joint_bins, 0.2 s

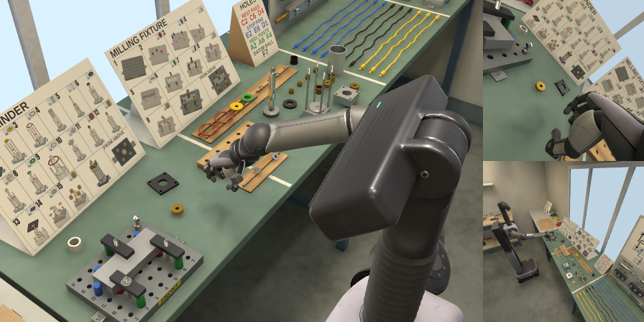R joints 129 63 34 96 -96 -36 35, 560 -316 923, 1 1 -100, 100 0 1, 19, tips 14 18 91, 14 62 92, 5 36 62, -9 34 55. Torso joints 753. Base. Camera -36 445 1819, 44 -62 -65, -82 -57 -1

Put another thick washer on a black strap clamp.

115 138 136 99 162 131 73 60 128 128 128 128 128 128 128 128 128 128 128 128 128 128 128 128
